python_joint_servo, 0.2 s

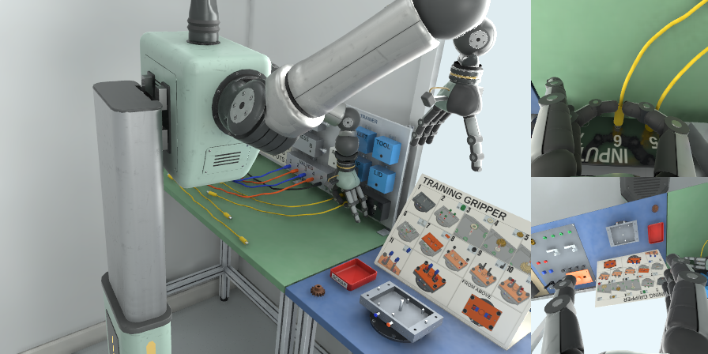R joints 151 44 -136 108 -80 38 51, 478 -313 1337, 0 0 -100, 0 100 0, 126, tips 0 -75 145, 23 74 147, 0 74 147, -23 74 147. L joints 76 20 -103 59 -63 -8 47, 646 179 920, 12 2 -99, -14 99 0, 4, tips 0 13 128, 23 -86 142, 0 -9 131, -23 -77 146. Torso joints 913. Base. Camera -353 -964 1707, 47 78 -42, 87 -49 6
right.servo_j([2.636, 0.764, -2.373, 1.893, -1.401, 0.670, 0.884])
right.gripper.move(0.126)
right.move_thumb(0.000, -0.075, 0.145)
right.move_index(0.023, 0.074, 0.147)
right.move_middle(0.000, 0.074, 0.147)
right.move_ring(-0.023, 0.074, 0.147)
left.servo_j([1.322, 0.350, -1.801, 1.022, -1.099, -0.133, 0.824])
left.gripper.move(0.004)
left.move_thumb(0.000, 0.013, 0.128)
left.move_index(0.023, -0.086, 0.142)
left.move_middle(0.000, -0.009, 0.131)
left.move_ring(-0.023, -0.077, 0.146)
torso.move(0.913)
base.move(0.000, 0.000, 0.000)

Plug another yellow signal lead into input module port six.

right.servo_j([2.632, 0.761, -2.374, 1.888, -1.400, 0.670, 0.882])
left.servo_j([1.327, 0.348, -1.802, 1.011, -1.092, -0.131, 0.811])
left.gripper.move(0.000)
left.move_thumb(0.000, 0.001, 0.122)
left.move_index(0.023, -0.088, 0.140)
left.move_middle(0.000, 0.011, 0.118)
